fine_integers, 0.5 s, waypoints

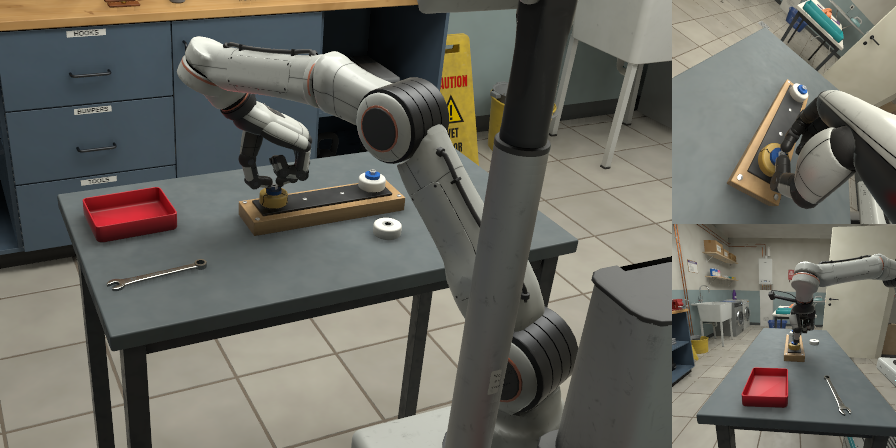R 680 131 72, 0 0 -100, 3 -100 0, 0, tips 24 51 154, 26 79 156, 9 61 105, -14 57 93, -31 56 84. Camera -654 622 791, 79 -37 -49, -39 -92 6
68033,13134,7156,31405,506,-74,0,2414,5113,15416,2592,7926,15649,934,6129,10465,-1428,5679,9325,-3051,5555,8417

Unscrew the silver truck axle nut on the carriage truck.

68149,12938,7124,30570,7034,-171,0,2526,5654,15219,2709,7472,15443,940,6172,9659,-1416,5798,8504,-3008,5746,7813
